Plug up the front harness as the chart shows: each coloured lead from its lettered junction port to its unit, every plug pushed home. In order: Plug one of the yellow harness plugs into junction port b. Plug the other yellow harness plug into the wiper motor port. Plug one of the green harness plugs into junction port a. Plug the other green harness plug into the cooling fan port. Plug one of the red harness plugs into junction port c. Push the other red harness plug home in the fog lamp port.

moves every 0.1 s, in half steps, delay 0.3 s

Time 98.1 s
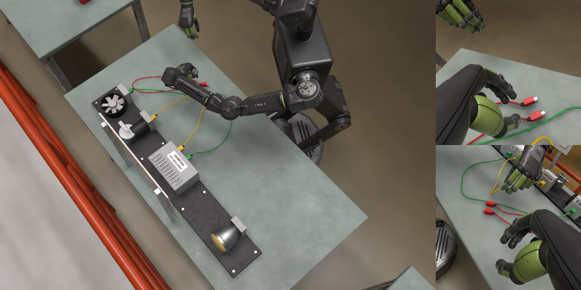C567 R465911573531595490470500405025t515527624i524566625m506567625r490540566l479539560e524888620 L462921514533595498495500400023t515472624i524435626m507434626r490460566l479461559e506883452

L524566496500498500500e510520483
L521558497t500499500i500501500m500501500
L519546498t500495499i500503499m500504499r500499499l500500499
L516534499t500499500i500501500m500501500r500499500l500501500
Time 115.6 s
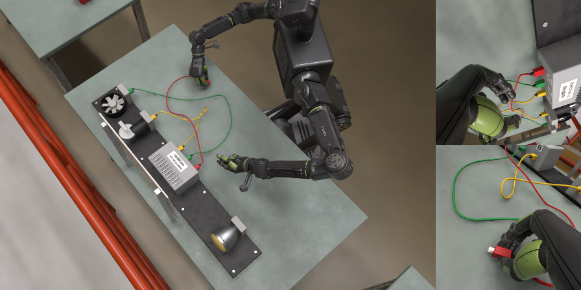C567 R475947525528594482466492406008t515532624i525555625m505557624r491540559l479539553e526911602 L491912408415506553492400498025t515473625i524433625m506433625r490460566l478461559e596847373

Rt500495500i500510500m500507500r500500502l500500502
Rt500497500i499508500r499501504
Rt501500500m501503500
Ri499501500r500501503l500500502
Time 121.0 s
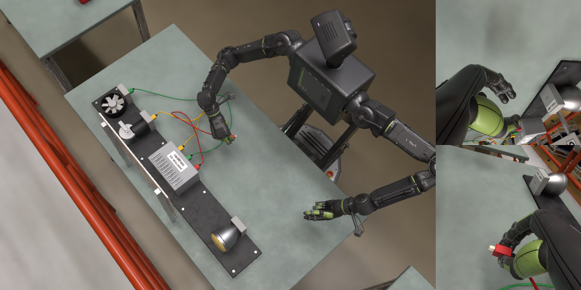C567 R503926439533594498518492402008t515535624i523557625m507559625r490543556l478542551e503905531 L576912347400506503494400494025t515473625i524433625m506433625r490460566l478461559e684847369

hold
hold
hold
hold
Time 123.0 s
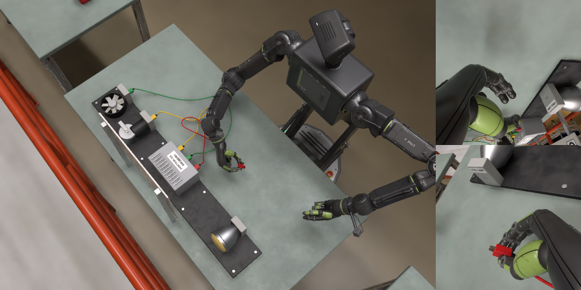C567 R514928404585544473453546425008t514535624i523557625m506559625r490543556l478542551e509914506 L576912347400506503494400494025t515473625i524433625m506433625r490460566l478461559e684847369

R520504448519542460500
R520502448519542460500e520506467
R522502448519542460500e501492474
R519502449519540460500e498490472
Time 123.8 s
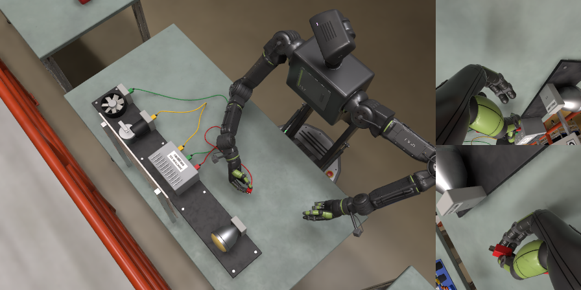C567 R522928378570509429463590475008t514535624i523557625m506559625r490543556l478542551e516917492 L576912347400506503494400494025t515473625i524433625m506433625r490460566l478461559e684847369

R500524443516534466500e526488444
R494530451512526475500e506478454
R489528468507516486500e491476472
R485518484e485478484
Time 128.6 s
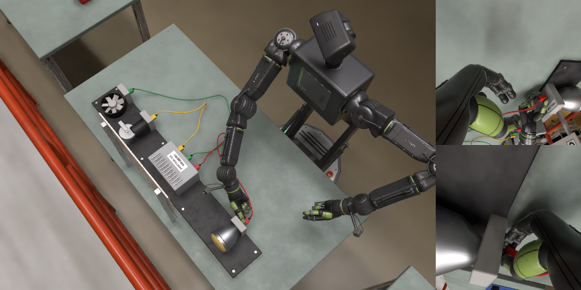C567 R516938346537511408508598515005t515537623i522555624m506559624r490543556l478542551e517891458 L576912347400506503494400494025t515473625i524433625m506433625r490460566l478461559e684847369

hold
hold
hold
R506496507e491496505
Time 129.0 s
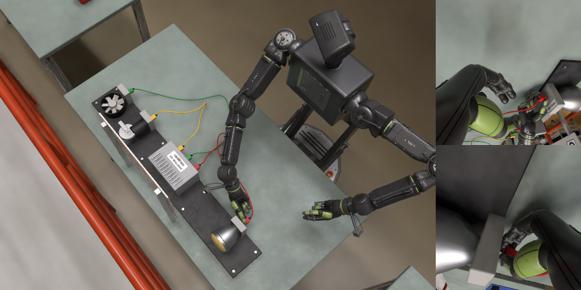C567 R516937347537511408508599515005t515537623i522555624m506559624r490543556l478542551e516892460 L576912347400506503494400494025t515473625i524433625m506433625r490460566l478461559e684846369

R510496511e485496513
R513496515e486500516
R514496518
R519498520
R523498522
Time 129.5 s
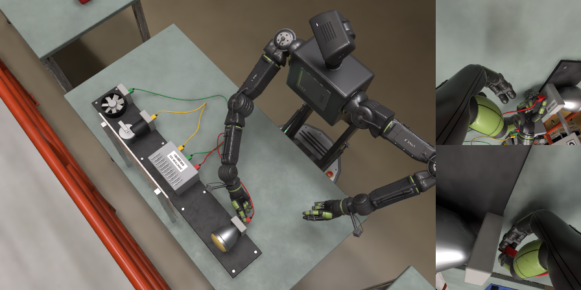C567 R517937347537511408508599515005t515537623i522555624m506559624r490543556l478542551e514891461 L576912347400506503494400494025t515473625i524433625m506433625r490460566l478461559e684846369

R524498525
R524496525
R521496521
R515496516
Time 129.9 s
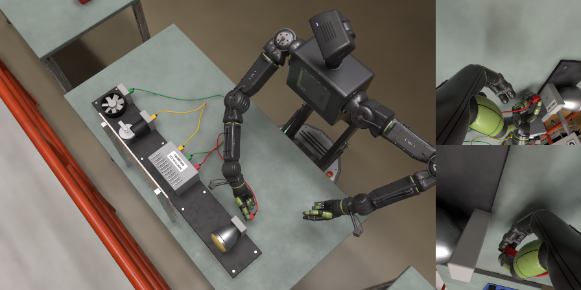C567 R521937351537511408508599515005t515537623i522555624m506559624r490543556l478542551e511893466 L576912347400506503494400494025t515473625i524433625m506433625r490460566l478461559e684846369

R508498511
R502498505
hold
hold
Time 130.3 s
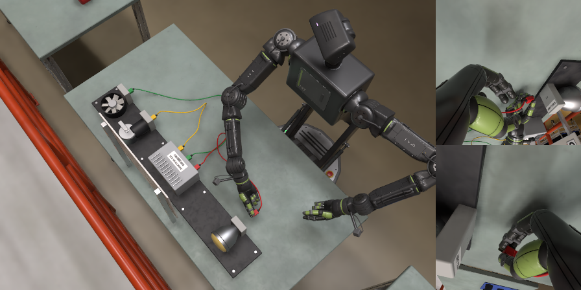C567 R526937355537511408508599515005t515537623i523555624m506559624r490543556l478542551e508894471 L576912347400506503494400494025t515473625i524433625m506433625r490460566l478461559e684846369

hold
hold
R499496502
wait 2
R501496503
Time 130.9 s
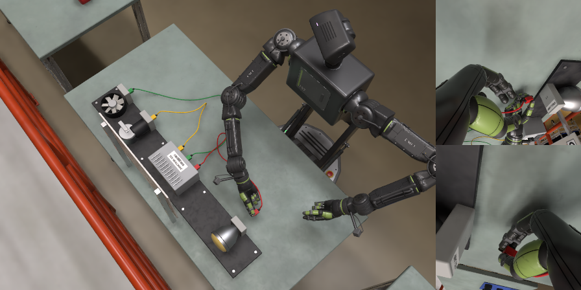C567 R526937356537511408508599515005t515537623i523555624m506559624r490543556l478542551e508894471 L576912347400506503494400494025t515473625i524433625m506433625r490460566l478461559e684846369

hold
R503496504
R510486507501496507500
R516474508502490514500
R514474498506480529500
R509482486510472545500e506448454
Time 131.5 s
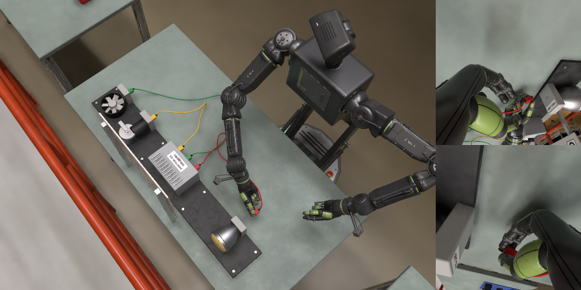C567 R526937356538512408507599515005t515537623i523555624m506559624r490543556l478542551e507894471 L576912347400506503494400494025t515473625i524433625m506433625r490460566l478461559e684846369

R505488476512468550500e519444445
R502490472511468552500e531450439
R501494474511468552500e539456441
R502496477512468550500
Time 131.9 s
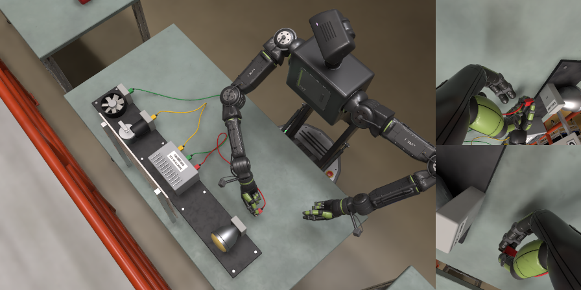C567 R529933354548527416478596519005t515537623i523555624m506559624r490543556l478542551e506887467 L576912347400506503494400494025t515473625i524433625m506433625r490460566l478461559e684846369

R502496477512468550500
R504496478511468552500
R507498481511468552500
R507498486511468552500e556492465
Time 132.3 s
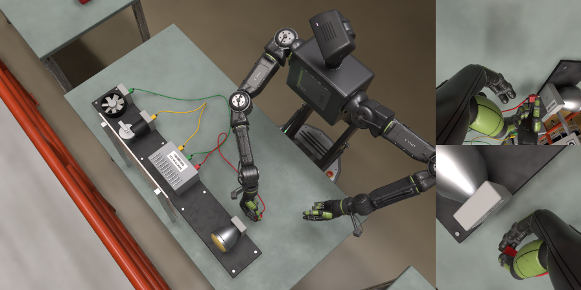C567 R529933348551553433439578516005t515537623i523555624m506559624r490543556l478542551e514877454 L576912347400506503494400494025t515473625i524433625m506433625r490460566l478461559e684846369

R510500494511468552500e548504478
R514502504512468550500e535508486
R516504517510468549500e515516496
R519506529509470551500e498526508
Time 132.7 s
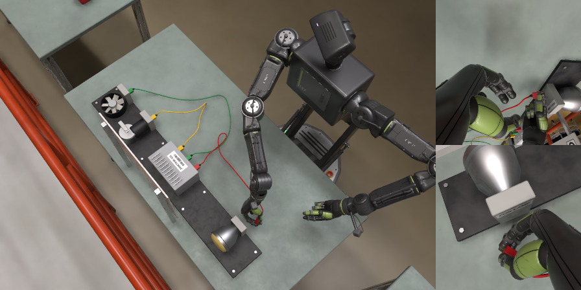C567 R530934345540577450412547502005t515537623i523555624m506559624r490543556l478542551e526872445 L576912347400506503494400494025t515473625i524433625m506433625r490460566l478461559e684846369

R525508550509472546500e480532519
R528512566508474539500e468538529
R526522572505482527500e470546535
R522532566503490517500e483558536
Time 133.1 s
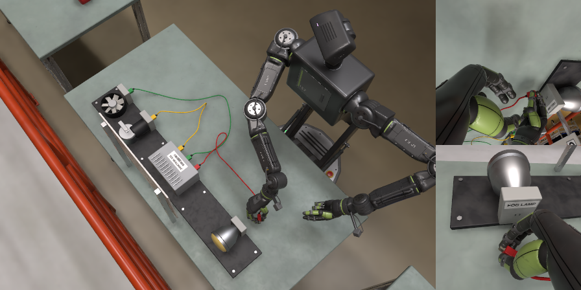C567 R533936349518592465403511481005t515537623i523555624m506559624r490543556l478542551e528876445 L576912347400506503494400494025t515473625i524433625m506433625r490460566l478461559e684846369

R514536544503494508500e501556527
R509532522501498503500e510542516
R504518511e510524507
R500504504
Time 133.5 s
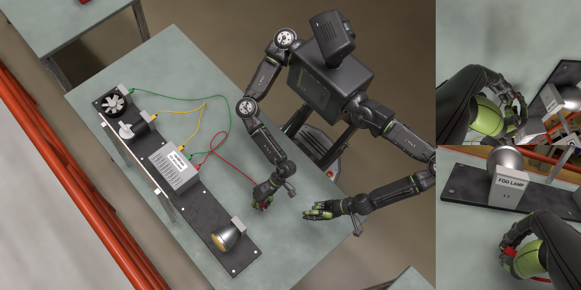C567 R537942364504595469405494469005t515537623i523555624m506559624r490543556l478542551e522886452 L576912347400506503494400494025t515473625i524433625m506433625r490460566l478461559e684846369

hold
hold
Rt501520492i499491496m500489495
Rt500507498i500497499m500496499
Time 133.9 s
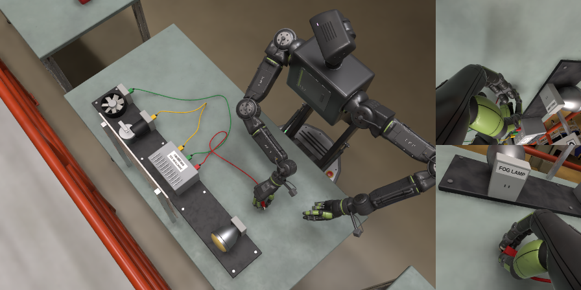C567 R538946365504595469405494469005t515537623i523555624m506559624r490543556l478542551e523892455 L576912347400506503494400494025t515473625i524433625m506433625r490460566l478461559e684846369

Rt500499500i500501500m500501500
Rt500497500i500503500m499503500
Rt500496499i500505500m500505499
Rt500491500i500511501m500509500r500498504l500499504
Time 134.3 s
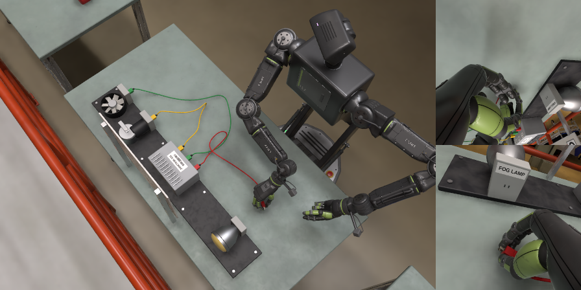C567 R538946365504595470405494469007t515536623i523556624m507560625r490543556l478542551e523892455 L576912347400506503494400494025t515473625i524433625m506433625r490460566l478461559e684846369

Ri500510501m500506501l500499503
Rt500494501m500503501r500498507l501498506
R500496504r500500504l500500503
R501484507r500500504l500501503
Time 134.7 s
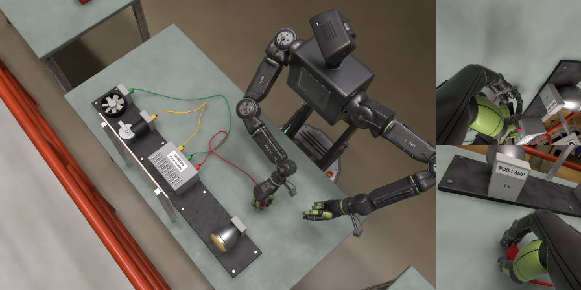C567 R538946365504595470405494469021t515529623i523564625m506567625r490542558l478541553e523892455 L576912347400506503494400494025t515473625i524433625m506433625r490460566l478461559e684846369

R499468511r500500502l500500502
R499454517r500500502
R497446521r500500502
R498450519l501500501
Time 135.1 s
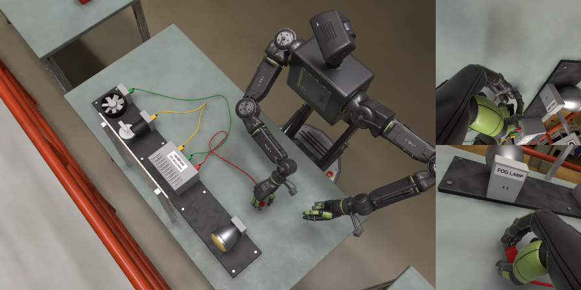C567 R538944366504595469405494469028t515525624i523568625m506568625r490541563l478541557e522892455 L576912347400506503494400494025t515473625i524433625m506433625r490460566l478461559e684846369

R499458515r500499501l501500501
R500476509e493486497
Rl500499501
hold
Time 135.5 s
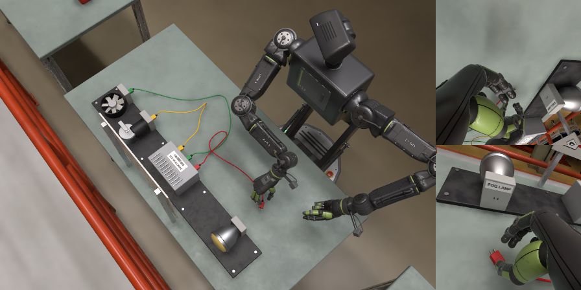C567 R537933369504595469405494469028t515525624i523568625m506568625r490541565l478540559e518889457 L576912347400506503494400494025t515473625i524433625m506433625r490460566l478461559e684846369

hold
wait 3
R500500504
hold
R501498503
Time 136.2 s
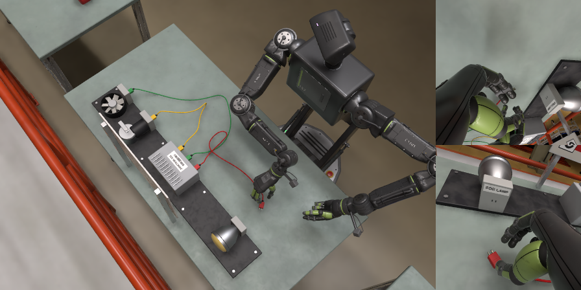C567 R537931370504595470405494469028t515525624i523568625m506568625r490540566l478539560e516887457 L576912347400506503494400494025t515473625i524433625m506433625r490460566l478461559e684847369

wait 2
R499474506t500499500i500501500m500501500
R499450515
R496440540e468464511
R490438568e450452525
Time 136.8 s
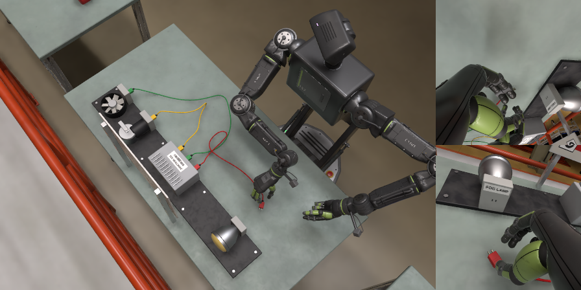C567 R538932370504595470405494469028t515525624i523568625m506568625r490540566l478539560e516887457 L576912347400506503494400494025t515473625i524433625m506433625r490460566l478461559e684847369

R489442585e447464537
R489448588e454480542
R490456577e464488538
R492462565e471474528
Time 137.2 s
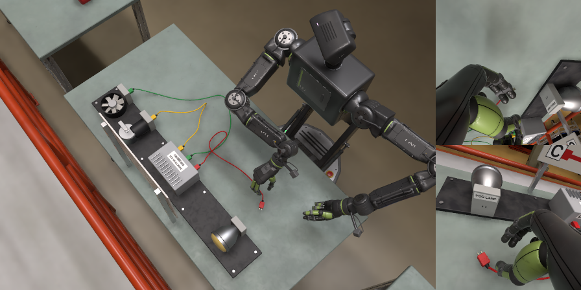C567 R537920378504595469405493469030t515524624i523569625m506569625r490540566l478539560e509880460 L576912347400506503494400494025t515473625i524433625m506433625r490460566l478461559e684846369

R495472548e475462519
R497482534e481460513
R498490519e491474505
hold
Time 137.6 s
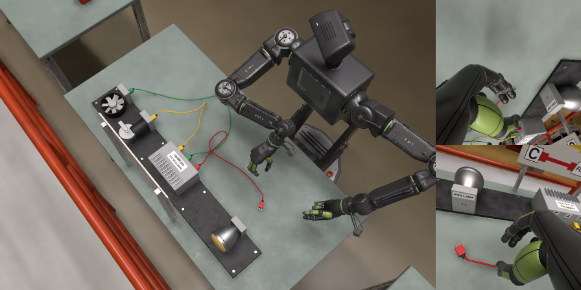C567 R534910394504595469405494469030t515524624i523569625m506569625r490540566l478539560e500875469 L576912347400506503494400494025t515473625i524433625m506433625r490460566l478461559e684846369

R500498504
hold
hold
B501495497
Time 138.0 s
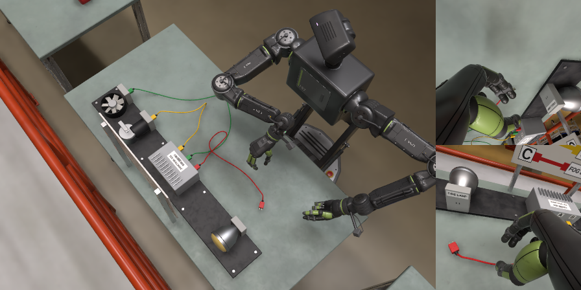C567 R534908399504595469405494469030t515524624i523569625m506569625r490540566l478539560e497870471 L576912347400506503494400494025t515473625i524433625m506433625r490460566l478461559e684847369

B503487491
B506479485
B508470479
B509462473
B511455467
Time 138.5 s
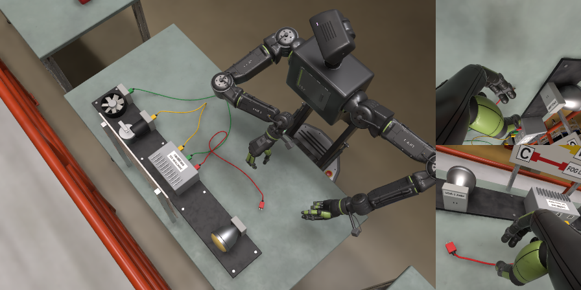C567 R532908401503595470405493470030t515524624i523569625m506569625r490540566l478539560e495870474 L573912348400505504494400494025t515473625i524433625m506433625r490460566l478461559e680846370

B512448463
B513443460
B514439457
B515437455
